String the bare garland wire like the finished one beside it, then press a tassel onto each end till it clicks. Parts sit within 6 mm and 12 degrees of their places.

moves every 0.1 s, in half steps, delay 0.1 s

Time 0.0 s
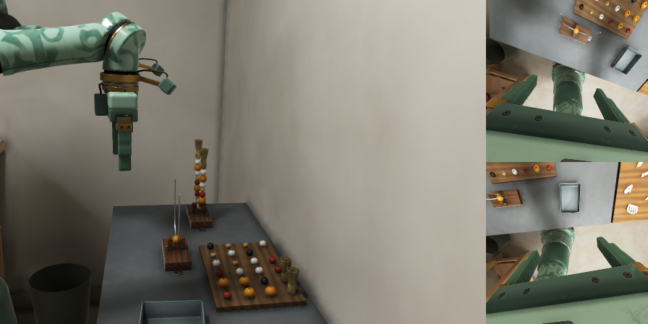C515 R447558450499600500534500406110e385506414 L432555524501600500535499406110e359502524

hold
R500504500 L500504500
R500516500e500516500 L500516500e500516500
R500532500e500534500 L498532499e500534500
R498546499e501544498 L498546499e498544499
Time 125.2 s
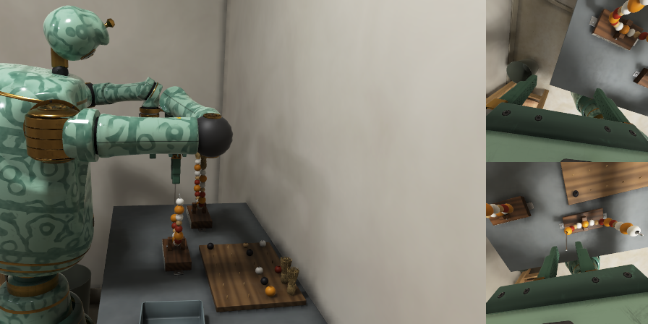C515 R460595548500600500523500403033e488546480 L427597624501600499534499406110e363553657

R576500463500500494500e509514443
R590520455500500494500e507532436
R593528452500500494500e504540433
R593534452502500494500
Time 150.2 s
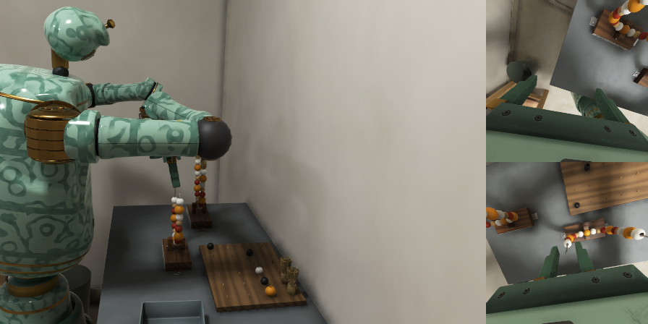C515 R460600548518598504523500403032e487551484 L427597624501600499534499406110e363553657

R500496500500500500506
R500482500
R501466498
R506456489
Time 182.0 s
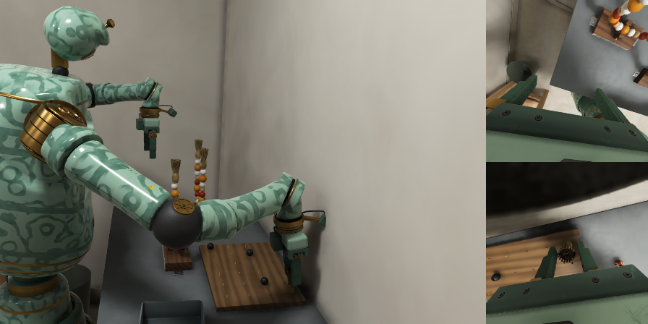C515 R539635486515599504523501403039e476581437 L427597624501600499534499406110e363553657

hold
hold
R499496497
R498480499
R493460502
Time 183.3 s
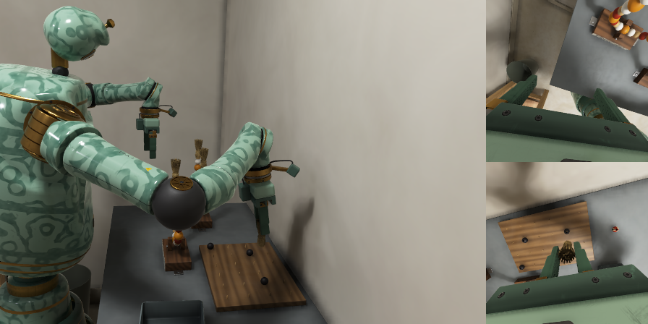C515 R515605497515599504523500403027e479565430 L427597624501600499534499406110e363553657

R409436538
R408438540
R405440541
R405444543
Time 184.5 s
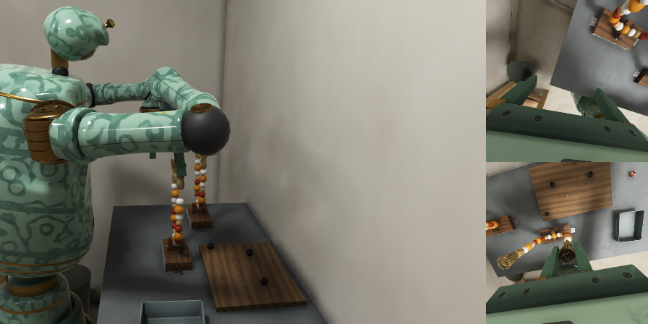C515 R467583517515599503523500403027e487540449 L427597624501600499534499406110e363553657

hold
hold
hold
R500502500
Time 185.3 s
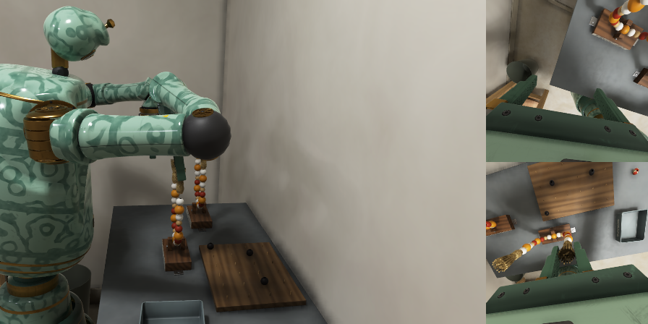C515 R467585517514599504523500403027e487542449 L427597624501600499534499406110e363553657

R498508499
R498506499
hold
hold
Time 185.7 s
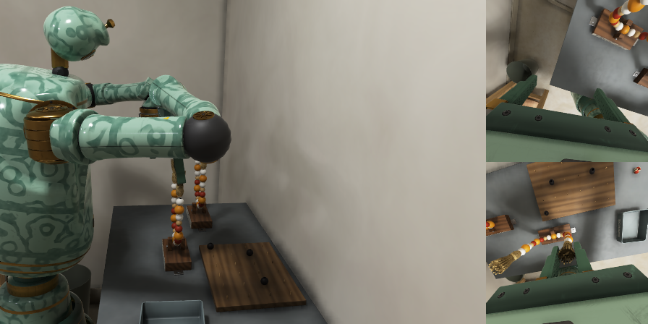C515 R467587517514599504523500403027e487543449 L427597624501600499534499406110e363553657

hold
R500504500
R500508500e501514503
R498510499
R499510497
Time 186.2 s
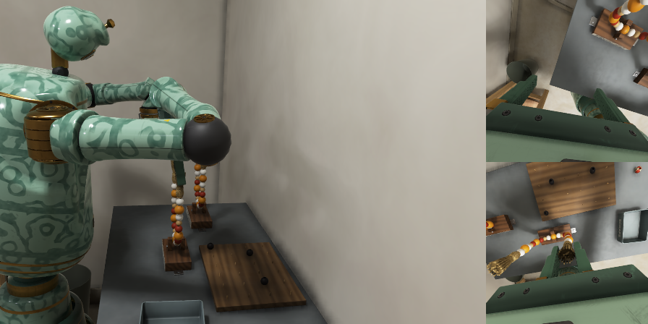C515 R467588517515599504523500403027e487545449 L427597624501600499534499406110e363553657

hold
R501508498
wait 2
R501504498
R501500498
R501498498
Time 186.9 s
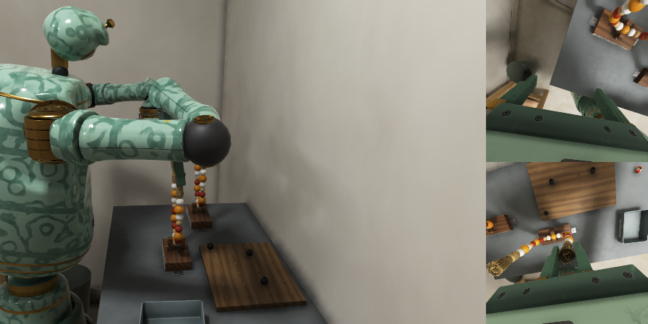C515 R467588517515599504523500403027e487545449 L427597624501600499534499406110e363553657

R501496498
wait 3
R501496498500500500514
R500496500500500500540
R498484499500500500534
R498470499
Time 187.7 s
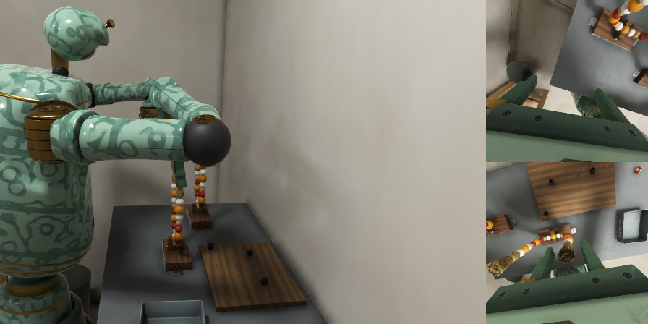C515 R467588517515599504523500403070e487544449 L427597624501600499534499406110e363553657

R499450497
R499436491
R494440470e481444465
R489454444
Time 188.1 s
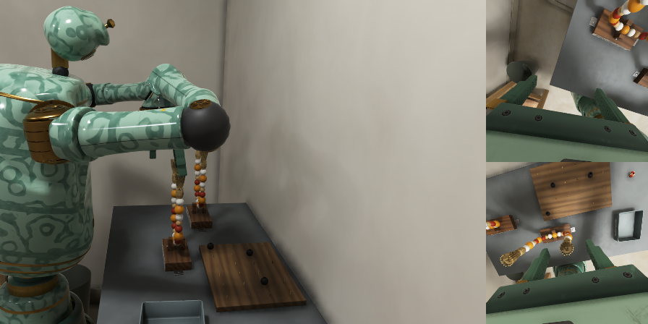C515 R467577516515599504523500403070e485533446 L427597624501600499534499406110e363553657

R486472429
R486484429
R488494446
R494498466
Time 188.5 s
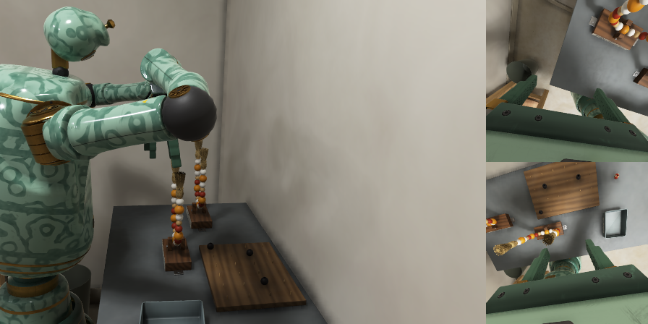C515 R465571502515599504523501403070e478531431 L427597624501600499534499406110e363553657

R497500484
R498500493
hold
hold
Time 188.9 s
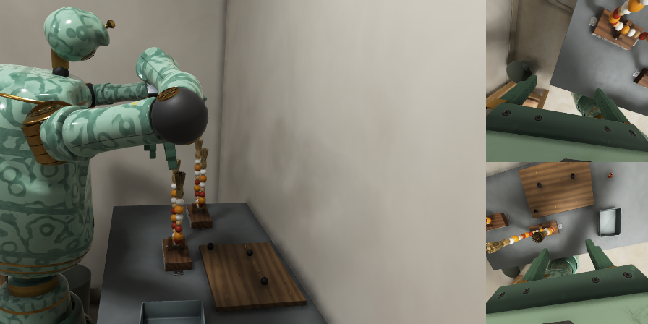C515 R464571499515599504523500403070e477531429 L427597624501600499534499406110e363553658

hold
hold
hold
hold
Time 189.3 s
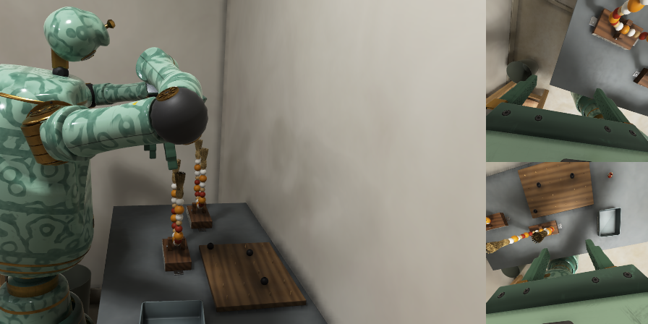C515 R464571499515599504523500403070e477531429 L427597624501600499534499406110e363553657

hold
hold
hold
hold
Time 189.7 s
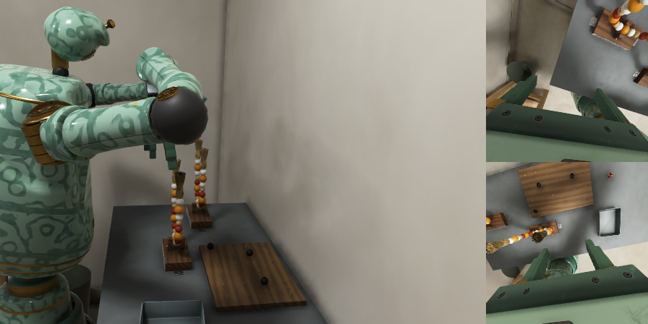C515 R464571499515599504523500403070e477531429 L427597624501600499534499406110e363553657

done
